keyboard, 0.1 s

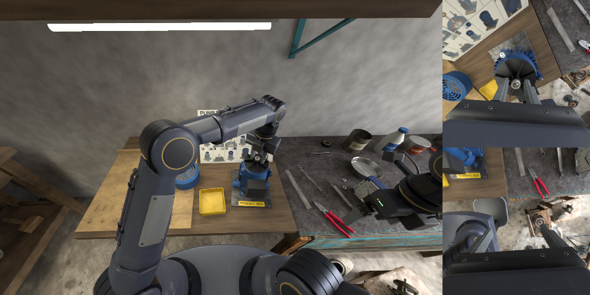R 372 403 133, 0 100 0, 100 0 3, 104. L 146 475 393, 0 100 0, 82 0 -57, 33. Base. Camera 1575, 0 73 69, 100 0 0

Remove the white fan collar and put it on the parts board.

-
